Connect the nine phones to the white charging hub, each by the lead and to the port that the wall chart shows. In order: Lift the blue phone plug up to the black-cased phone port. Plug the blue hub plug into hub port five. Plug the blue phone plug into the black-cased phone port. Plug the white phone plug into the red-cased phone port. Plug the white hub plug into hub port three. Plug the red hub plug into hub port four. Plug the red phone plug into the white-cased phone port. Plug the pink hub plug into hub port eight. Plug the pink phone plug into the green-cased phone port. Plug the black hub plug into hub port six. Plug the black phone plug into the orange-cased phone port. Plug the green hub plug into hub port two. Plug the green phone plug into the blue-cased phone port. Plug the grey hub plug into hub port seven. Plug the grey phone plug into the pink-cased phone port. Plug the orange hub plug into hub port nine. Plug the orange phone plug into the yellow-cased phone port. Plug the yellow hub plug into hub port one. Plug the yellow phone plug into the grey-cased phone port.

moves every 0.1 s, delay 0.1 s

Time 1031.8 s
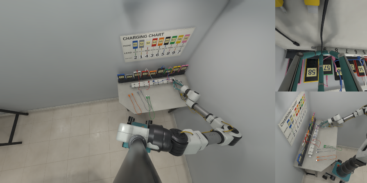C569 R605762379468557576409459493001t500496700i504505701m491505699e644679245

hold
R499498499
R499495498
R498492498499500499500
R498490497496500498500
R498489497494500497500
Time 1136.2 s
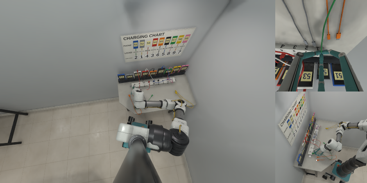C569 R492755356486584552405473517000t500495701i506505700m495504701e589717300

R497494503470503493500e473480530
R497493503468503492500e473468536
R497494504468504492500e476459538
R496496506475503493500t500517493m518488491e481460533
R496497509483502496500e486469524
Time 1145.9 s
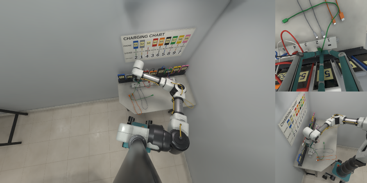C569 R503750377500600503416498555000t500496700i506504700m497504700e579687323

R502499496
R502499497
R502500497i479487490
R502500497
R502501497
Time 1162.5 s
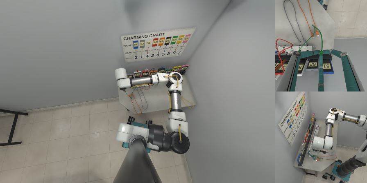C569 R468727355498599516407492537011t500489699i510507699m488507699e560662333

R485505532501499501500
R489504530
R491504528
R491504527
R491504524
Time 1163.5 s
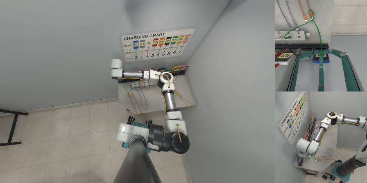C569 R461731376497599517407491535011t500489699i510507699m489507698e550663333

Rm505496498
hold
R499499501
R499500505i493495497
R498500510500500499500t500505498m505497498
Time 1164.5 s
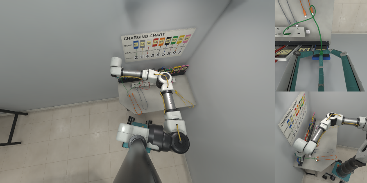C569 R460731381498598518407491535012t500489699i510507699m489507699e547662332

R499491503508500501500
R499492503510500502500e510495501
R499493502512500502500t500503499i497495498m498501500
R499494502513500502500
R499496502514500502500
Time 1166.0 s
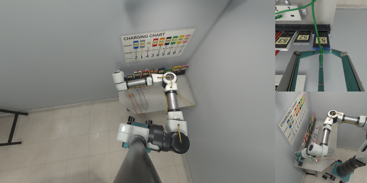C569 R459726386491580560408470526010t500489699i510508699m491505697e557664333

hold
R499499496t500505498i494495498m502499500
R500497493t500506498i493495498m503499499
R500492491t500506498i493494498m503498499
R500488493499500500500
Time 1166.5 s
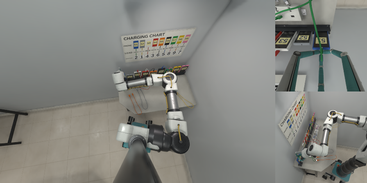C569 R459726385491580559408470526008t500490699i509508699m492504697e557664333

R499488498493500499500i494492497
R499491503486500497500
R497494509478500496500
R496496513474500495500
R496496513475500496500e472487500
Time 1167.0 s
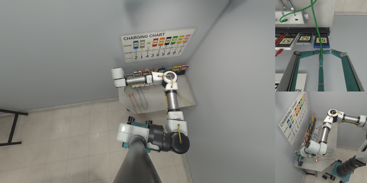C569 R460722385494589545407478531007t500490699i509508699m493503697e552659333

R496497511481500497500e475490499
R497498506489500499500
hold
Rt500506498i495491497
hold
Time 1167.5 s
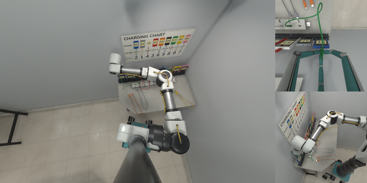C569 R459722387497597524407488535007t500490699i509508699m493503697e546657333

hold
hold
R501500499502499502500
R502501498504498504500
R504501497506497507500
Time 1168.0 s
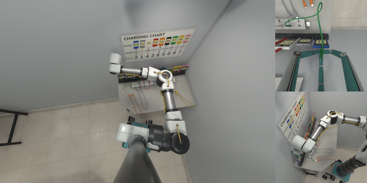C569 R459723387494596526407486533007t500490699i509508699m493503697e548657333

R505501497507496508500
R504501497507496508500
R503501497506496507500
R501502497
R500503498
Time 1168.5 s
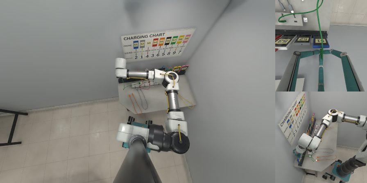C569 R460723387483593534407474527007t500490699i509508699m493503697e558661333

R499502500
R499502500
hold
hold
hold
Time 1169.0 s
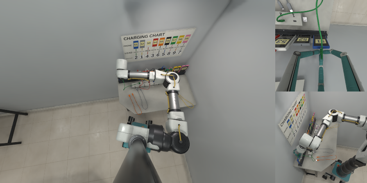C569 R460724387482592534407473526007t500490699i509508699m493503697e559662332

R498499500500501500500
R497499500500503500500
R497500500
R497501500
R498502501
hold
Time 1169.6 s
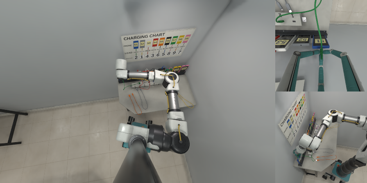C569 R460724388483592535408473529007t500490699i509508699m493503697e558662333

R498502500t500508497i494489496m502499499
R498502500t500509497i492488496m504498499
Ri491487495m505498498
Rt500511496i489486494m507497497
R499502499t500512496i488485494m508496497
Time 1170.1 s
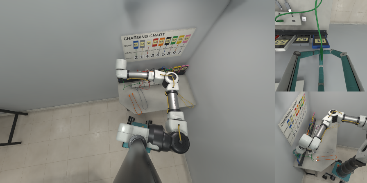C569 R459725388483592535408473529006t500490699i509508699m494503696e558663333

Rt500513495i486484492m509495496
Ri486483492
Rm507496497
Ri487483493
hold
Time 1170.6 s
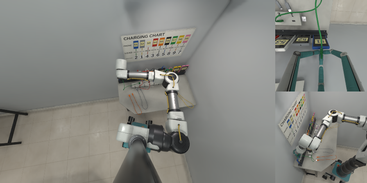C569 R459725388483592535408472529004t500490698i508508699m496502696e558663333

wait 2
R498501500499500498500
R497501501498499496500
R496500502497498495500
R495500502496498494500
R496501502496499494500i487482493m507497498
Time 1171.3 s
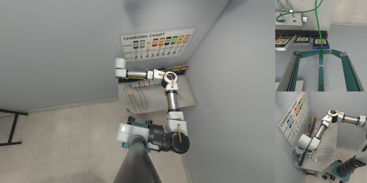C569 R459725389486594532407477528004t500490698i509507699m496502696e554661333

R496501501497499495500
R497501501499499496500
R498502500
hold
hold
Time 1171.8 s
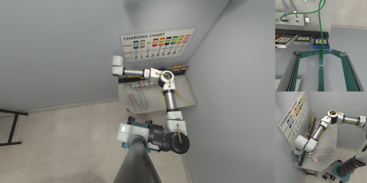C569 R459725389491595529405483527005t500490698i509507699m496503696e550660333

hold
R499501499
hold
R500500499i487481492m506498497
hold
R501501499
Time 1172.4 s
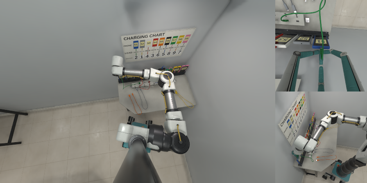C569 R459725389491595529405483527005t500490698i509507699m496503696e550660333

hold
hold
R500502500
R499503500
hold
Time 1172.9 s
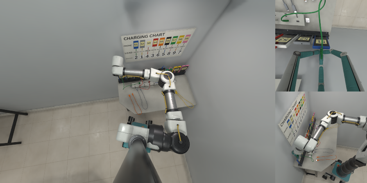C569 R459725389491595529405483527005t500490698i509507699m496503696e550660333

hold
hold
hold
R499501499i488481492m505498498
R499500499
R500499499
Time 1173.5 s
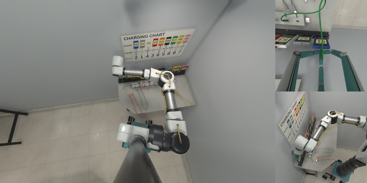C569 R459725389491595529405483527005t500490698i509507699m495503696e550660333

hold
hold
R500499500
R501499500
Rt500511497i489484494m502499500
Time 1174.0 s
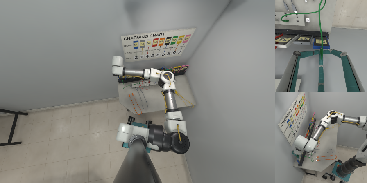C569 R459725389491595529405483527005t500490698i509507699m496503696e550660333

R501500499500500500500t500509497i491487495m500501500
Rt501510497
Ri490486495
R499500499t501512496i490485494m502499499
Rt500511496i491486495m501499500
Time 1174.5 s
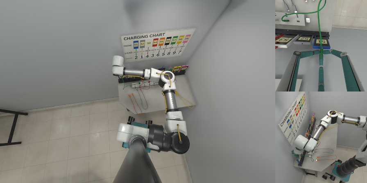C569 R460725389491595529405483527006t500490699i509507699m494504696e551660333

hold
hold
Ri490485494m502499499
hold
Rt501513495i489484494m504498498
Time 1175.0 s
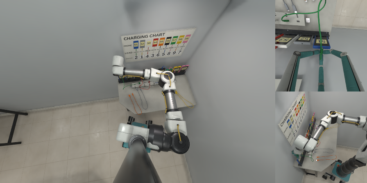C569 R460725389491595529405483527006t500490699i509507698m494503697e551660333

Rt500511496i492486495m501500499
Ri491486495m502499499
R500499500t501513496i490485495m504498499
Rt501512496i491485495m502499500
Ri491486495
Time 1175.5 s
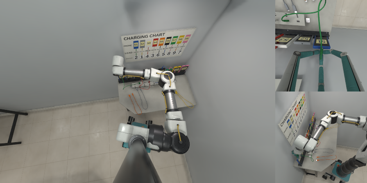C569 R460725389491595529405483527005t500490699i509507699m495503697e551660333

R500500499t501511496i492486495m500499499
Ri491486495
hold
R499501499
hold
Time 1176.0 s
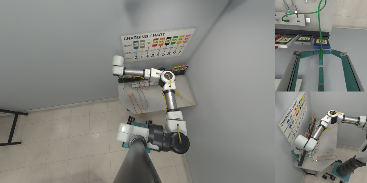C569 R460725389491595529405483527006t500490699i509508699m494503696e551660333

Rt501512496i489484494m503498499
Rt501513495i488483493m506497498
Rt501515495i487482493m508496498
Rt501514495m507497498
hold
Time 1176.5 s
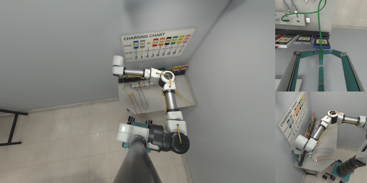C569 R460725389491595529405483527005t500490699i508508698m495503697e551660333

Ri488482493m505497497
hold
hold
R500498499
R499497499
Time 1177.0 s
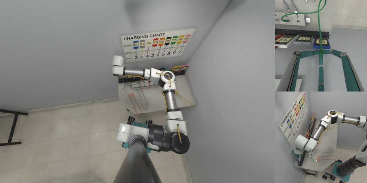C569 R460725389491595529405483527005t500490699i509507698m495503696e551660333

R499495499
R499495498t501509497i492487496m499501501
R499495497t501509497
Rt501511496i490486494
Ri488486494m504497498
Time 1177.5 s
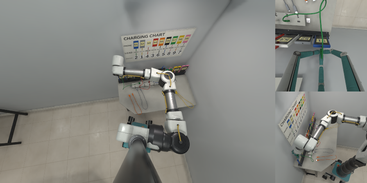C569 R460724389491595529405483527006t500490699i509507699m494504697e551659333

R499498498t500507498i492491497m500500499
Ri493489497m498501501
Rt501509497i491488495m499500500
Rt500508498i492490496m501499500
Rt500507498m500499500
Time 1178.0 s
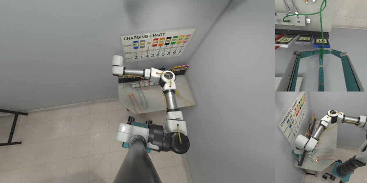C569 R460723388491595529405483527007t500490699i509508699m494504697e551659333

hold
hold
hold
R500499499499501502500e504499500
R501499498498503504500
R503499498498504506500
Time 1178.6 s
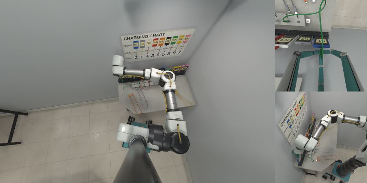C569 R460723388491595529406482528007t500490699i509508699m494503697e552659333

R503499498498504507500
R502500498
R500501499
R499502499
R499502500
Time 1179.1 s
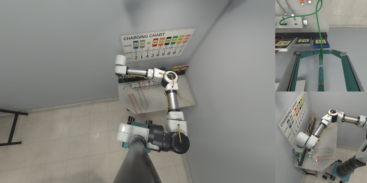C569 R460723388485595527408476532007t500490699i509508699m494503697e556660333

hold
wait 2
R498500499
hold
R498501500
hold
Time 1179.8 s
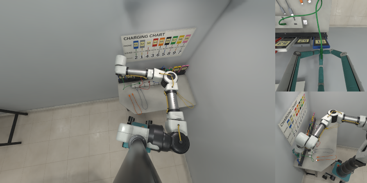C569 R460724388485595527408476532007t500490699i509508699m494503697e556661333

R498501501
R498502500
R498502500
R499502500i494490496m498502500
Rt500508497i493489496m501500500
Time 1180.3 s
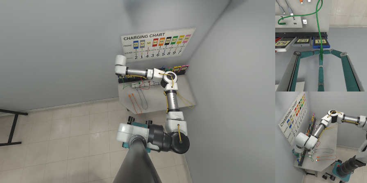C569 R460725389485595527408476532007t500490699i509508699m493503697e555661333

R499502499t500510496i490488495m505498498
Rt500511496i489487494m507496497
Rt500512495i488485493
Rt501513496i487483493m507496497
Rt501514495i486483493m508496497
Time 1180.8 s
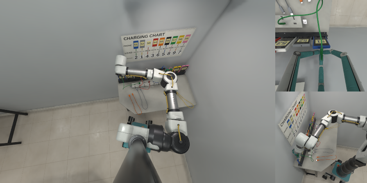C569 R460725389485595527408476532005t500491698i508508699m495503696e555662333

Rt501513495i487483493
hold
hold
hold
R498501498502501499500
R497500497503502497500i487482493m506497498
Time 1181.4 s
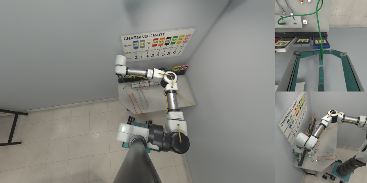C569 R460725389485595527408476532005t500491698i508508699m495503696e555662333

R496500496505502496500
R496500496505503495500
R497501496505502495500
R497501496504502496500
R497502497503501497500
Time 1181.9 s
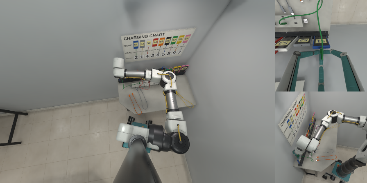C569 R460725388491594533408479534005t500491698i509508699m495503697e553660333

R498502498501501498500i487481492
hold
R499502499500500499500t501513496m505498498
hold
hold
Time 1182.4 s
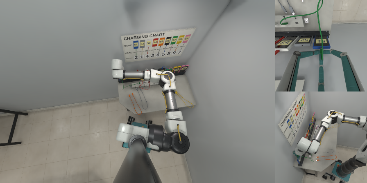C569 R460725388494593535408481534005t500491698i509508699m495503697e551660333

R498502499t501517493i483478489m508496496
Rt501520492i480475487m512494494
R498503500t501520492i479475487
R499503500t501519493i481476488
R499504499t501519493i481475488
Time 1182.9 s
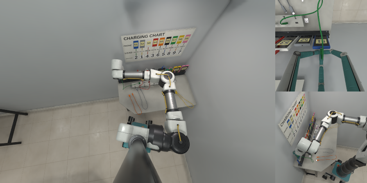C569 R459725388494593536408481534004t500491698i508508698m497503696e551660333

hold
R499504499t501519493m509495496
hold
R499505500
hold
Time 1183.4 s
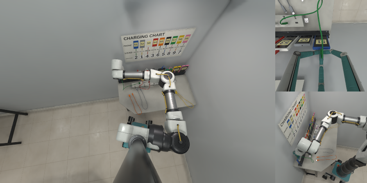C569 R459725388494593536408481534003t500491698i508508698m497503695e551660333

hold
Rt501519493i481474487m508496497
hold
hold
hold
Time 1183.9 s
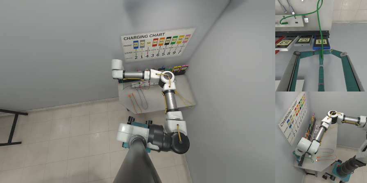C569 R459725389494593536408481534004t500491698i508508698m497503696e551660334

hold
R498505500
hold
R498505501
R499505501t501519492m507496497
hold
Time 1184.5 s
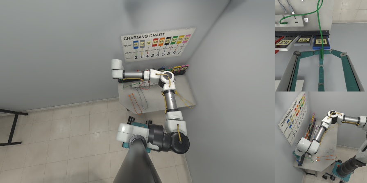C569 R459725389494593536408481534004t500491698i508507698m497503696e550660334

hold
Rt501519493
R499505500
hold
hold
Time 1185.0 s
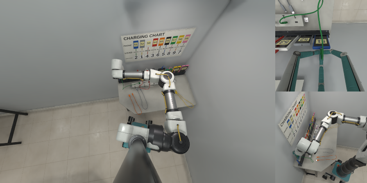C569 R459726389494593536408481534004t500491698i508508698m496503696e550660334

hold
hold
Rt501519493
Rt501519493i480474487m509495497
Rt501521492i478473486m511494496
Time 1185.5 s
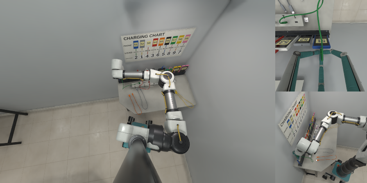C569 R459726389494593536408481534004t500491698i508507698m496503696e550660333

R499504498t501521492i478473485m511494495
Rt501521492i478472485
Rt501521492
R499504498t501521492
R499505498t501521492
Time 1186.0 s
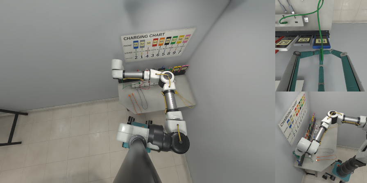C569 R459726389494593536408481534004t500491698i508507698m496503697e550660333

Rt501521492
R498506498t501521492
Rt501521492
R499506499t501521492m510495495
R499506499t501521492
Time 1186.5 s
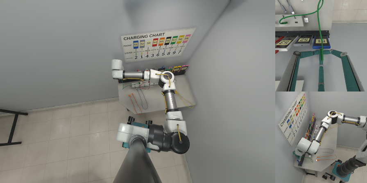C569 R459726389494593536408481534004t500491698i508507698m496503697e550660333

R499507499t501521492
Rt501521492
Rt501521492
Rt501521492
R498506498t501521492
Rt501521492
